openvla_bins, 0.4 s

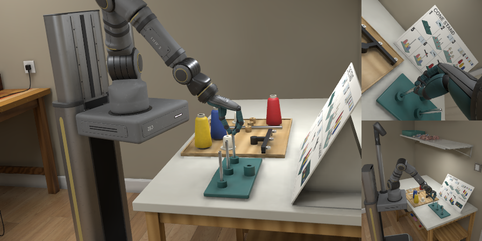R 149 29 1264, 15 96 24, 94 -7 -33, 0, tips 13 32 104, 20 45 105, 6 45 105. Base. Camera 1246, -9 -96 -26

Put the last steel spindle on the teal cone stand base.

129 132 129 128 128 128 0 128 128 128 128 128 128 128 128 128 128 128 128
